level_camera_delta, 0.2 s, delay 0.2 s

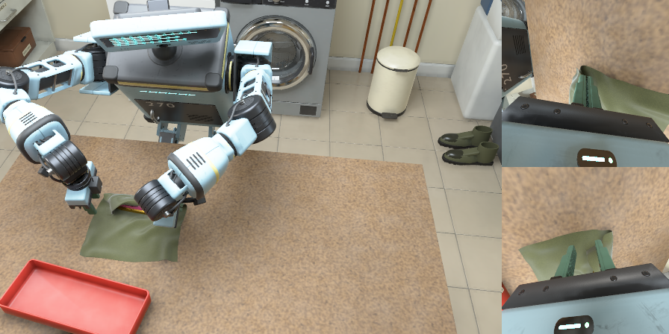R -413 933 803, 2 97 23, -1 -23 97, 36. L -189 941 796, 9 80 59, -13 60 -79, 2. Base. Camera 995, 0 70 71, 100 -1 0

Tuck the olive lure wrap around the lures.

R499505450489430493503 L499516481500500500498
